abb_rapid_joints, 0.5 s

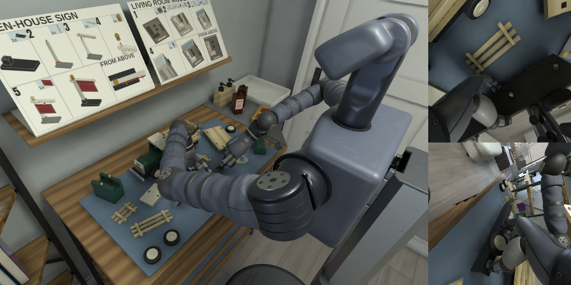R joints 64 58 -94 129 47 -36 -17, 413 -99 104, 45 2 -89, -3 100 0, 75, tips 16 1 124, 24 90 125, 6 91 125, -10 41 60, -22 41 54. L joints 60 6 -72 57 79 -103 50, 449 5 63, -90 -2 -43, -43 0 90, 65, tips 15 -5 124, 24 -85 125, 6 -86 125, -10 -43 56, -22 -42 51. Torso joints 797. Base. Camera -21 541 820, 49 -60 -63, -75 -66 5
T_ROB_R: MoveAbsJ [64.4,57.8,-94.2,129.0,46.7,-36.1,-17.2], vmax, fine, tool0;
T_ROB_R: g_MoveTo 74.6;
T_ROB_R: Set_thumb [16.2,1.1,123.6];
T_ROB_R: Set_index [23.9,90.1,125.2];
T_ROB_R: Set_middle [6.0,91.4,124.9];
T_ROB_R: Set_ring [-9.8,41.4,60.0];
T_ROB_R: Set_little [-21.9,40.9,54.1];
T_ROB_L: MoveAbsJ [60.4,5.9,-72.2,57.0,78.8,-102.7,50.5], vmax, fine, tool0;
T_ROB_L: g_MoveTo 65.3;
T_ROB_L: Set_thumb [14.7,-5.1,124.3];
T_ROB_L: Set_index [23.9,-85.2,125.3];
T_ROB_L: Set_middle [6.4,-85.5,124.6];
T_ROB_L: Set_ring [-10.0,-42.7,55.9];
T_ROB_L: Set_little [-22.0,-42.0,51.1];
Set_torso [796.6];
Set_base [0.0,0.0,0.0];

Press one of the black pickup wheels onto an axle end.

T_ROB_R: MoveAbsJ [64.5,57.8,-94.3,128.8,47.0,-35.9,-17.4], vmax, fine, tool0;
T_ROB_R: g_MoveTo 67.7;
T_ROB_R: Set_thumb [15.4,5.0,124.6];
T_ROB_R: Set_index [24.0,88.7,125.3];
T_ROB_R: Set_middle [6.0,88.5,124.9];
T_ROB_R: Set_ring [-9.8,40.9,65.8];
T_ROB_R: Set_little [-20.8,39.0,59.1];
T_ROB_L: MoveAbsJ [60.2,5.8,-72.4,56.7,78.6,-102.4,50.3], vmax, fine, tool0;
T_ROB_L: g_MoveTo 50.8;
T_ROB_L: Set_thumb [19.5,-57.0,110.3];
T_ROB_L: Set_index [22.2,-60.8,122.1];
T_ROB_L: Set_middle [5.8,-62.9,119.6];
T_ROB_L: Set_ring [-10.3,-42.1,56.1];
T_ROB_L: Set_little [-21.5,-41.6,51.1];
Set_base [0.1,0.0,0.0];
